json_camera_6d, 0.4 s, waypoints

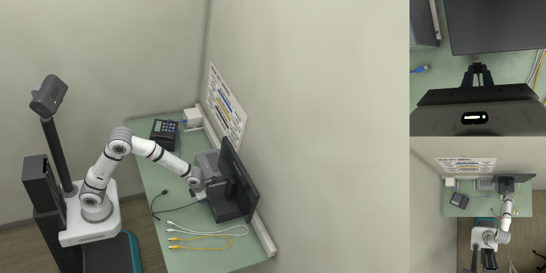R -16 323 1684, 14 64 75, 35 68 -64, 19. Base. Camera 1458, 10 -71 -70
{"arm": {"position": [-0.016, 0.323, 1.684], "rotation": [0.926, -0.356, 0.127, 0.350, 0.680, -0.644], "gripper": 0.019}, "base": [0.000, 0.000, 0.000]}

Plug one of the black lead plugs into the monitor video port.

{"arm": {"position": [-0.004, 0.322, 1.685], "rotation": [0.927, -0.351, 0.134, 0.350, 0.680, -0.644], "gripper": 0.012}, "base": [0.000, 0.000, 0.000]}
